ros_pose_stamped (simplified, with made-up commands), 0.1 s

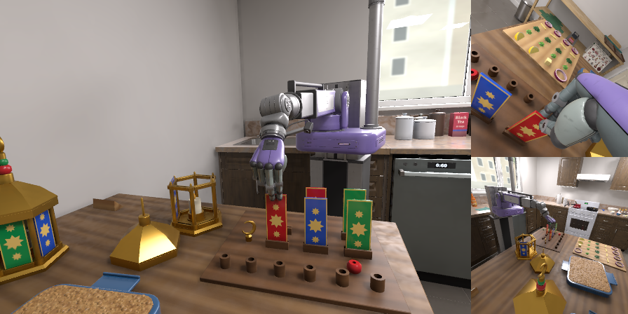R 732 122 997, 0 0 -100, 94 35 0, 0, tips 15 41 121, 23 53 121, 6 53 123, -8 28 67, -17 30 58. Base. Camera 1231 412 1200, -76 -62 -19, -62 78 -6
pose: {position: {x: 0.7324, y: 0.1223, z: 0.9972}, orientation: {x: 0.568, y: 0.823, z: -0.001, w: 0.000}}
gripper: {position: 0.0000}
thumb: {thumb_x: 0.0147, thumb_y: 0.0410, thumb_z: 0.1213}
index: {index_x: 0.0234, index_y: 0.0531, index_z: 0.1207}
middle: {middle_x: 0.0062, middle_y: 0.0530, middle_z: 0.1229}
ring: {ring_x: -0.0078, ring_y: 0.0283, ring_z: 0.0672}
little: {little_x: -0.0166, little_y: 0.0300, little_z: 0.0581}
base: {forward: 0.0000, left: 0.0000, turn_left: 0.000}

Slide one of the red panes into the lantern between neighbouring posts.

pose: {position: {x: 0.7323, y: 0.1215, z: 1.0171}, orientation: {x: 0.568, y: 0.823, z: -0.001, w: 0.000}}
thumb: {thumb_x: 0.0251, thumb_y: 0.0888, thumb_z: 0.0807}
index: {index_x: 0.0176, index_y: 0.0277, index_z: 0.1068}
middle: {middle_x: 0.0033, middle_y: 0.0243, middle_z: 0.1026}
ring: {ring_x: -0.0078, ring_y: 0.0283, ring_z: 0.0642}
little: {little_x: -0.0166, little_y: 0.0310, little_z: 0.0571}
base: {forward: 0.0000, left: 0.0001, turn_left: 0.000}
